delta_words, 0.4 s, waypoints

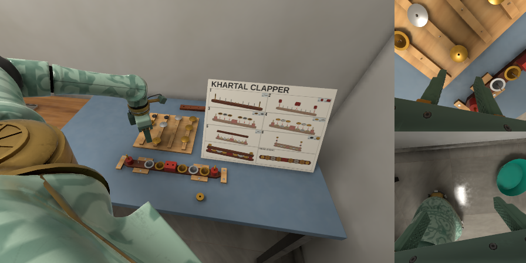R 353 635 -425, -1 100 -1, 1 -1 -100, 110. L -194 502 473, 0 100 1, 37 1 -93, 48. Base. Head 43 46. Camera 1399, 0 72 70, 100 0 0

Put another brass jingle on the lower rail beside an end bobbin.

R right 0 L left 13 down 12 away 79 ccw 25 E499500
